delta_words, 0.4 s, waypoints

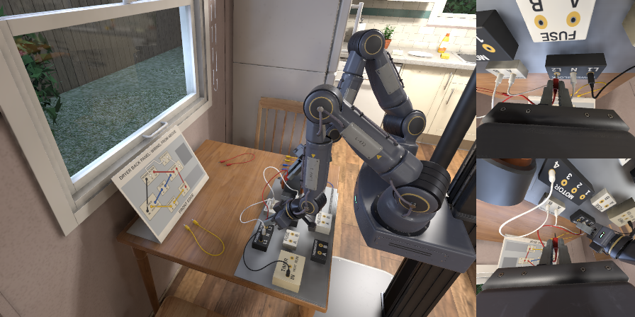R 212 653 856, -63 75 -22, 33 0 -94, 10. L 125 768 722, -55 76 34, -52 1 -86, 11. Base. Camera 837, 1 56 83, 100 -2 0

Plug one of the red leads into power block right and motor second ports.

R right 0 close 10 L right 1 down 17 near 1 close 11 B500500500
